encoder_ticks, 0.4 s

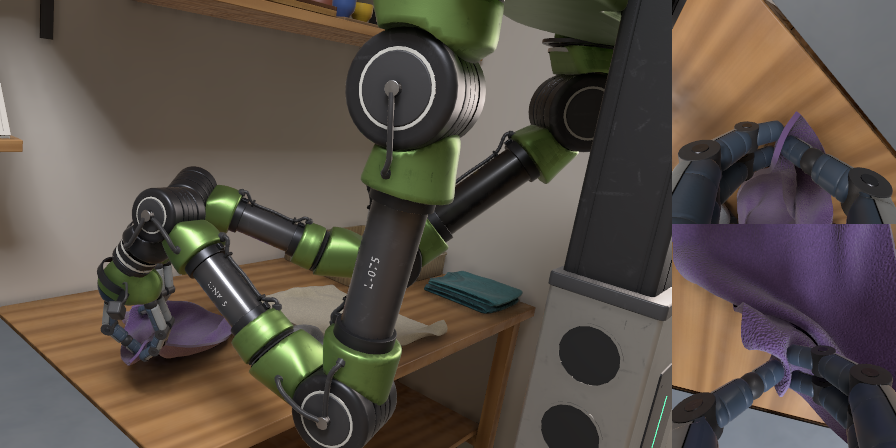R joints -42 37 69 -19 -66 -156, 608 205 98, 7 0 -100, -94 -32 -7, 1, tips 0 -9 142, 12 10 144, -12 10 144. L joints 14 -1 127 -6 -92 -151, 461 295 97, 3 -23 -97, 76 64 -13, 0, tips 0 6 142, 12 -9 145, -12 -12 146. Torso joints 588. Base. Camera -289 761 533, 63 -74 -23, -73 -67 13
1568,2473,2837,1837,1293,277,1,0,-9,142,12,10,144,-12,10,144,2204,2033,3497,1976,997,330,0,0,6,142,12,-9,145,-12,-12,146,588,0,0,2048

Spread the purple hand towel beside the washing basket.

1603,2399,3035,1796,1221,267,0,0,8,133,12,-5,138,-12,-5,138,2136,2076,3530,1939,1011,313,0,0,-11,133,12,6,138,-12,6,137,588,0,0,2048
